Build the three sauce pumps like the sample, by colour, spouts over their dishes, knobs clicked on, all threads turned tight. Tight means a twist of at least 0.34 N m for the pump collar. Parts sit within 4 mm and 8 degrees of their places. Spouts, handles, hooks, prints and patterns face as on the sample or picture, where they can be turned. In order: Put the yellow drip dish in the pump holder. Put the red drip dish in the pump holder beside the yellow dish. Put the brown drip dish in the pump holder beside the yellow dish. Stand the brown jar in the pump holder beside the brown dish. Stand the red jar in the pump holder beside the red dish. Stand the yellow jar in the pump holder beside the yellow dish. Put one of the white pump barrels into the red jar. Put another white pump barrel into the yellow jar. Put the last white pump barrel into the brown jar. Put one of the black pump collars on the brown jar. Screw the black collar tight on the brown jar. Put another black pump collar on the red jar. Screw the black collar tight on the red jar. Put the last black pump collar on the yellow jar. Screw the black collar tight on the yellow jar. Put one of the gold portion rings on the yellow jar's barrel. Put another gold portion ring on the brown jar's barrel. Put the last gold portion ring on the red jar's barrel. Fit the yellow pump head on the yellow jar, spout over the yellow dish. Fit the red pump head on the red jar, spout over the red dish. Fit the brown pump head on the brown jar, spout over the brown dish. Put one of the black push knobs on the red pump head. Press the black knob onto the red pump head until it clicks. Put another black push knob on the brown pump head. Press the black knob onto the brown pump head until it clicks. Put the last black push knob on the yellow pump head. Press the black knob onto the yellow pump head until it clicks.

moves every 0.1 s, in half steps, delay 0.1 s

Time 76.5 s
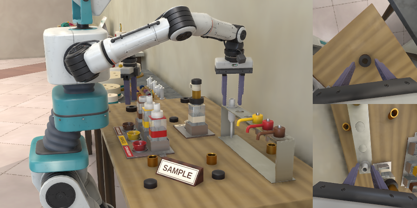C515 R570601630501598518400500504044e518522564 L470626743500600500530500595076e397549759

R499500502500500500462
hold
hold
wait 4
R501476498
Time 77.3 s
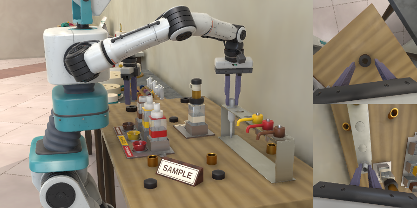C515 R570601630501598518400500504022e518521564 L470626743500600500530500595076e397549759

R501446498
R500416500
R499396502
R500384500e479458520
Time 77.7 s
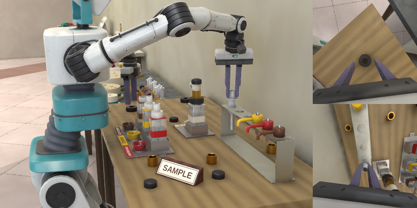C515 R570591630501598518400500504022e517518565 L470626743500600500530500595076e397549759

R490384501
R455404506
R418432509
R394460509
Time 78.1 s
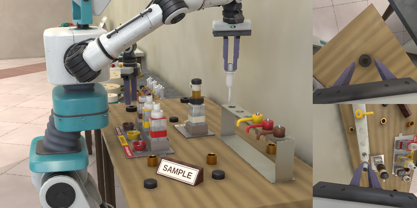C515 R566566631501598518400500504022e512508566 L470626743500600500530500595076e397549759

R383480512e459454455
R380492515e458458466
R380494522e462464478
R382496535e468468495
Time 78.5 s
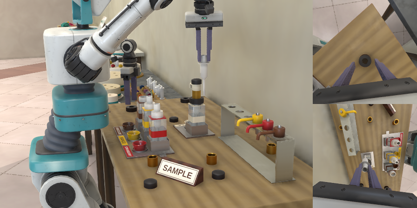C515 R541560633502598518400501504022e502497557 L470626742500600500530500595076e397549759

R385496545e469468514
R393496555
R398496565
R402496575
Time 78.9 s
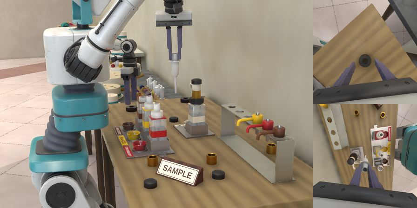C515 R516559643502598517400501504022e494490559 L470626743500600500530500595076e397549759

R408498580e468478569
R415506577e468482569
R425514567e474490564
R449522547
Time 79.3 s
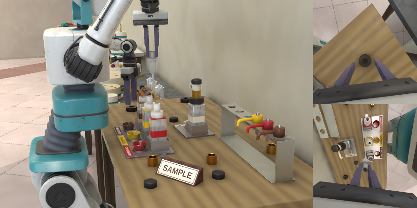C515 R495559660501599517400501504022e488485574 L470626743500600500530500595076e397549759

R473526526
R489518510
hold
R500500500
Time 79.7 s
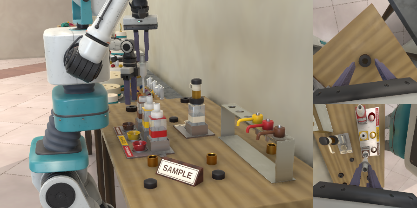C515 R487564667501598517400500504022e486485581 L470626743500600500530500595076e397549759

hold
R500502500
R500520500
R500540500
R500560500
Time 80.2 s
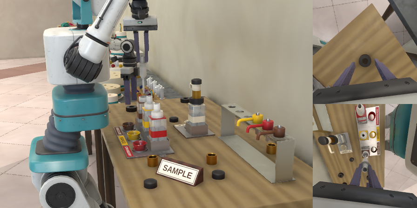C515 R487566667501598518400500504022e486485582 L470626743500600500530500595076e397549759

R500572500
R500566500
R500554500e503506518
R501548498e501506517
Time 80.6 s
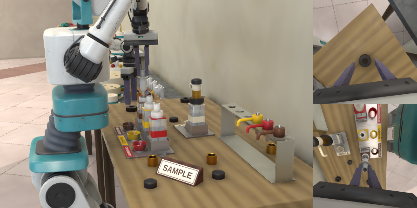C515 R487581667501598517400500504022e489488586 L470626743500600500530500595076e397549759

R501548498e503508518
R502554501
R500556500
R500544500
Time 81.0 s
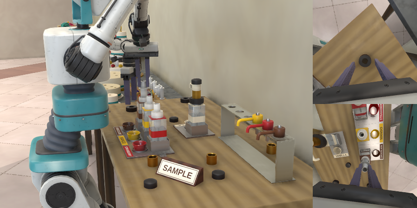C515 R487591667501598517400500504022e490489589 L470625743500600500530500595076e397549759

R500530500
R500516500
R500504500
hold
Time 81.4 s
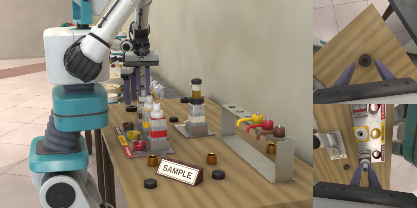C515 R487599667501598518400500504022e491491592 L470625742500600500530500595076e397549759

hold
R500502500500500500515
hold
hold
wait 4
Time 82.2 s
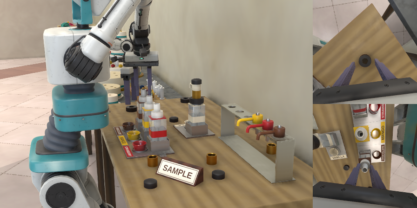C515 R487599667501598517400500504037e491491593 L470626743500600500530500595076e397549759

hold
R500474500 L500522500
R505452496500502500519 L500542500
R527450474497506501500 L500544500501498498500
R552462452496510500500 L500538500501498498460
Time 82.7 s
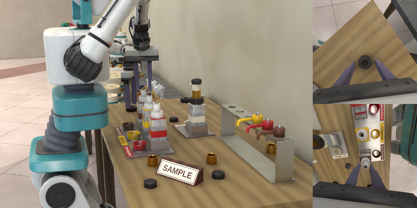C515 R488592666501598517400500505037e490490590 L470631742500600500530500595076e398549760

R572488433496512500500 L500522500500500500460
R583514423495514501500e523506442 L502506501500500500460
R585528420495516501500 L500500500500500500460
R582532421495516501500 L500500500500500500460
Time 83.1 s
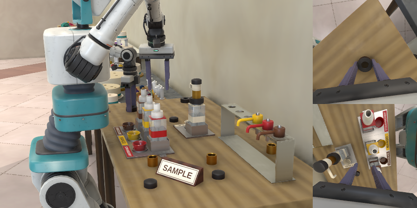C515 R505591651502599514401500515056e494490577 L470635743500600500529500596053e399550760

R578532416493516500500 L500500500500500500490
R575532412493516500500 L500500500500500500490
R567534407495516501500e538544425 L500500500500500500490
R562534404496516500500e546566404
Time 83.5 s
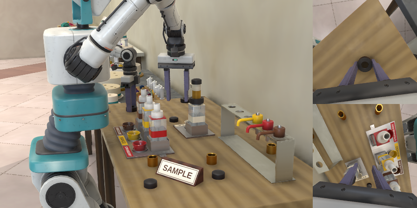C515 R522598632502600510404499527056e500494564 L470635743500600500529500596053e399550760

R556534401494516499500e539578400
R551534398493514500500e525584399
R543534396495514501500e511584399
R538534392495516501500e494570408
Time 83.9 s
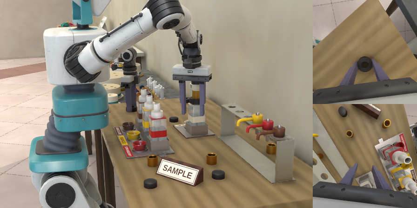C515 R534606609502600506408499538056e508511541 L470635743500600500529500596053e399550760

R535534390493516500500e482560420
R531538393495516501500e477560428
R528542402495514501500e477558440
R525544415495512501500
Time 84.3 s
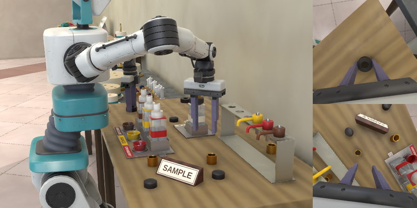C515 R541614585501600502413499549056e505526522 L470635743500600500529500596053e399550760

R516542442
R508534470497504501500
R504520489
hold
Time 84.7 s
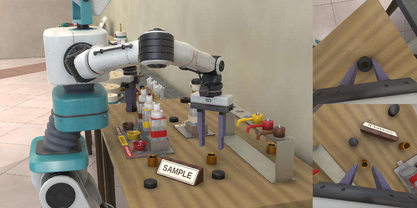C515 R544623574500600500416500554056e501533515 L470635743500600500529500596053e399550760

hold
hold
hold
L502476489500494500500
L505450475500486500500
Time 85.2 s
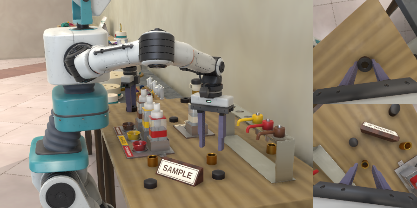C515 R544623574500600500416500554056e502534516 L470635742500600500529500596053e399550760

L513432450500470500500
L520426423500456500500
R500500500 L523426407499446502500
L525430396497438501500
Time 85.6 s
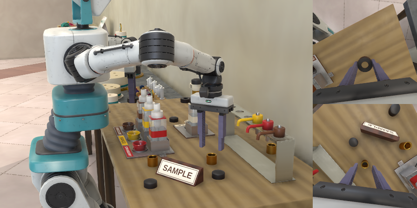C515 R544623574500600500416500554056e502534516 L473620729501600501502499600053e403550761

L527434393497436501500
L527436393499436502500e623486496
Re499508497 L526436390499434502500e635472487
L527438388498434499500e633462472
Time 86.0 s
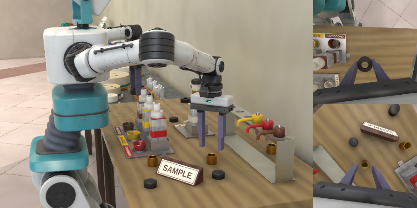C515 R544623574500600500416500554056e502533516 L478604705500600501455499589053e427549762

L527440388498432499500
L527440388497432501500
L527448393497436501500
L526460401497442498500
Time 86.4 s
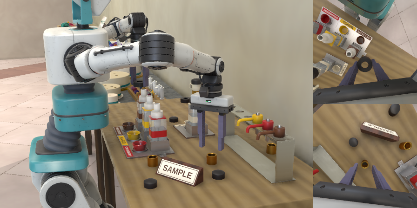C515 R544623574500600500416500554056e502535515 L484591681500600501417499556053e457539752

L518484427497456498500
L510504455497470501500
L505508480
L504502493498496499500
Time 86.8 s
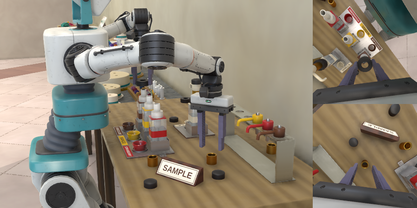C515 R544623574500600500416500554056e502535515 L487588667499600501405499530053e471532739

hold
hold
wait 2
L499500502
hold
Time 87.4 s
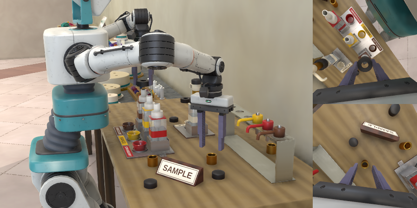C515 R544623574500600500416500554056e502535515 L487588667500600500404500529053e471532739

hold
hold
L500516500
L502532501
L502538501
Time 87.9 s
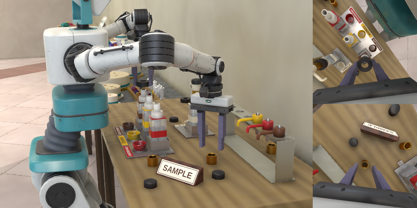C515 R544623574500600500416500554056e502535515 L487590667500600500404500529053e471533739

L500538500
L498534499
L500528500
L500524500
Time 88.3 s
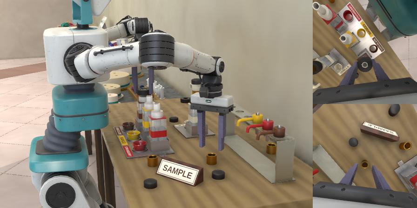C515 R544623574500600500416500554056e502535515 L487598667500600500404500529053e472537740

L500520500
L500512500
hold
hold
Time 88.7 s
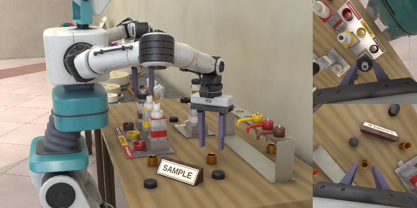C515 R544623574500600500416500554056e502534515 L487601667500600500404500529053e472539740

L500504500500526500500
L499504502500556500500e499504502
L499504502500578500500
L499504502500594500500
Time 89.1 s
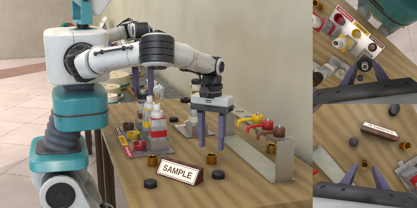C515 R544623574500600500416500554056e502535515 L487601667500600500416500555053e472539740

L500504500500602500500
L500504500500604500500
L499504502500604500500
L499504502500602500500e500508500
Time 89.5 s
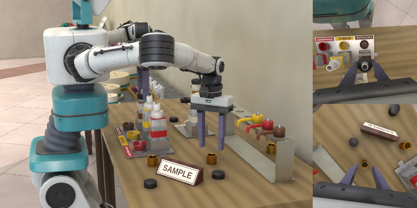C515 R544623574500600500416500554056e502535515 L487601667500600500478500598053e473542740

L500504500500602500500
L500504500500604500500
L502504501500604500500
L500504500500604500500
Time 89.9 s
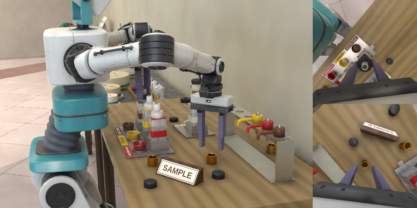C515 R544623574500600500416500554056e502535515 L487602667500600500553500585053e473545740

L500504500500602500500
L500504500500602500500e501506498
L500504500500604500500
L500504500500604500500
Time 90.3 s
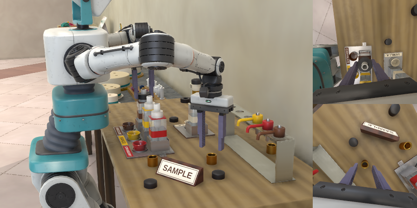C515 R544623574500600500416500554056e502535515 L487602667500600500597500523053e474547740

L500504500500604500500
L500504500500604500500
L500504500500602500500e500504500
L500504500500602500500e497484501
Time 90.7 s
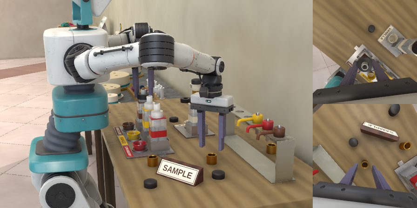C515 R544623574500600500416500554056e502535515 L488602667500600500579500439053e474549739

L500504500500604500500
L500504500500604500500
L500504500500602500500e501506498
L500504500500602500500
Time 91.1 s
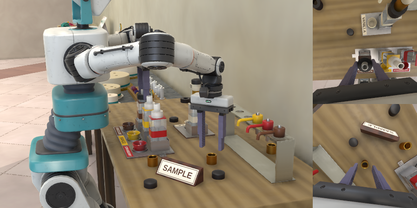C515 R544623574500600500416500554056e502535515 L488602667500600500523500403053e474549739

L500504500500604500500
Re500502500 L498504499500604500500e499490502
L498504499500604500500e497480501
L498504499500600500500
